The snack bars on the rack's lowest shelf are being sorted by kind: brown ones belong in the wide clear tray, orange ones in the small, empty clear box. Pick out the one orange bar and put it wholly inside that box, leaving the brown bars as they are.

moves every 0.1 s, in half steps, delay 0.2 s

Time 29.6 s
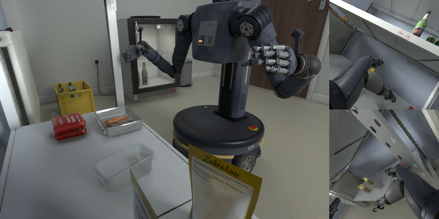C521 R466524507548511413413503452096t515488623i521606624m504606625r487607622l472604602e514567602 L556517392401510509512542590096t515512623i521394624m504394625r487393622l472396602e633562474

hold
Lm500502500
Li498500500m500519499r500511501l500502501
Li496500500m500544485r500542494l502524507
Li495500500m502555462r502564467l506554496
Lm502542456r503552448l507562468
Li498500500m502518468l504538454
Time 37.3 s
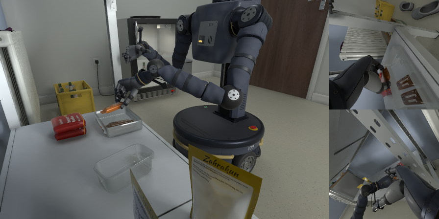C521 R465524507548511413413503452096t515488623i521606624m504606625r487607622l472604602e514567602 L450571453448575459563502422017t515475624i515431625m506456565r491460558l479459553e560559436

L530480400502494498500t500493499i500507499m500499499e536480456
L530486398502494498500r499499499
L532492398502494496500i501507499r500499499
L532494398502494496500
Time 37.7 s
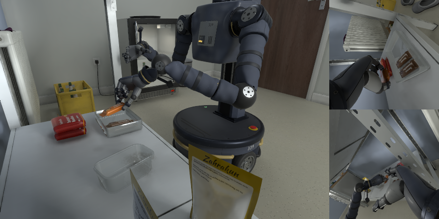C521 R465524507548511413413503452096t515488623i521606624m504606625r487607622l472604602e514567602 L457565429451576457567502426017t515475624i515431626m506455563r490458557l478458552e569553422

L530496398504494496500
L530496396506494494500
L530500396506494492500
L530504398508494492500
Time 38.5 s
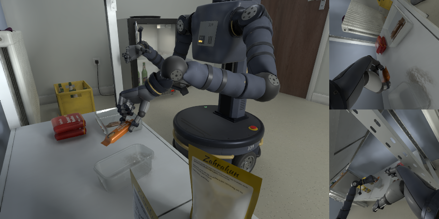C521 R466524507548511413413503452096t515488623i521606624m504606625r487607622l472604602e514567602 L469565387462583460573501431017t515475624i516430626m506455564r490458556l478458551e577542410

L515510445508496492500
L510506465t501492498i501508498
L505504482502498498500t500493498i500507498
hold
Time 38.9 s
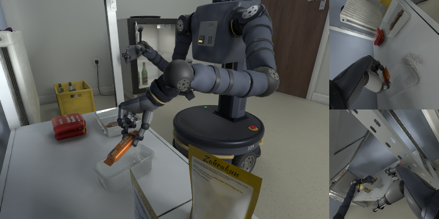C521 R465524507548511413413503452096t515488623i521606624m504606625r487607622l472604602e514567602 L473568373468588465575500433017t515475624i516431626m506455564r490458556l478458551e573537407

hold
hold
hold
L502510500500506498500
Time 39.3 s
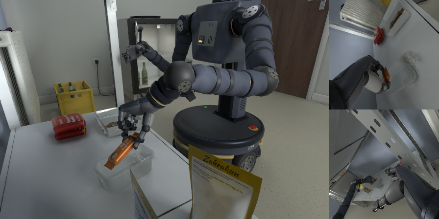C521 R466524507548511413413503452096t515488623i521606624m504606625r487607622l472604602e514567602 L474568372469589465575500434017t515475624i515431625m506455564r490458556l478458551e573536406

L504520498502510498500
L498528494510508491500
L493532490515502487500
L492530492515500485500t501492499i502508499
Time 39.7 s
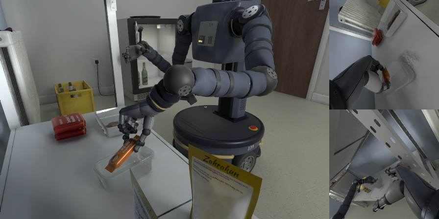C521 R466524507548511413413503452096t515488623i521606624m504606625r487607622l472604602e514567602 L474572371470590469572500431017t515475624i515431625m506455564r490458556l478458551e570536407

L494526494513500487500i501507499
L494518494509500489500t500491498i501509498r500499500
L496514496508498492500t500493498i500507498
L498510498t500492498i501508498
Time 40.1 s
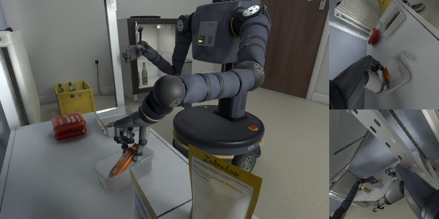C521 R466524507548511413413503452096t515488623i521606624m504606625r487607622l472604602e514567602 L473578370479595479572500430017t515475624i515431625m506455564r490458556l478458551e560532408

L500506500t501493499i501507499
L500504500
hold
hold
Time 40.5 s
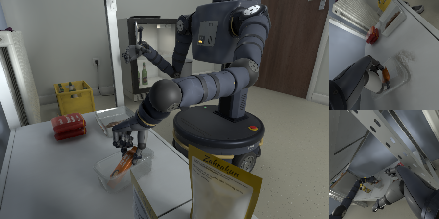C521 R466524507548511413413503452096t515488623i521606624m504606625r487607622l472604602e514567602 L473580370481596480572500431017t515475624i515431625m506455564r490457557l478458551e558531408

hold
Lt500496499i500503499
Lt499500500i500501500
Lt500502500i500498500
Lt500503500i500497500
Lt500504500i500496500
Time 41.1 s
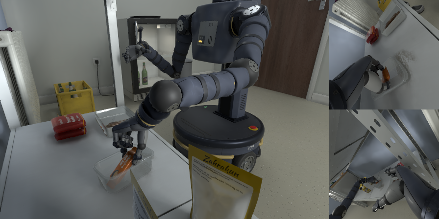C521 R466524507548511413413503452096t515488623i521606624m504606625r487607622l472604602e514567602 L472580370481596480572500431019t514476624i515430626m506455564r490457557l478458551e558531408

Lm500501502r500501502l500501501
Li500499500m500501505r500500503l500502504
Lm500501505r500500503
L500494500m500500504r500500502
